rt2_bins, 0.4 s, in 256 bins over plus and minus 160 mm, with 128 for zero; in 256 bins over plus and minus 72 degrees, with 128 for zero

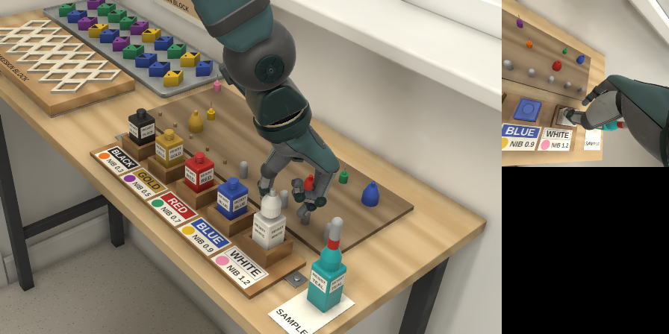R 612 -134 88, -24 7 -97, 93 -27 -26, 15, tips 38 28 122, 15 72 126, 7 44 74. Camera 206 -632 606, 46 67 -58, 84 -53 6

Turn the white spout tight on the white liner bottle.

0 139 144 126 128 128 133 214 114 128 126 128 128 128 128 128 128
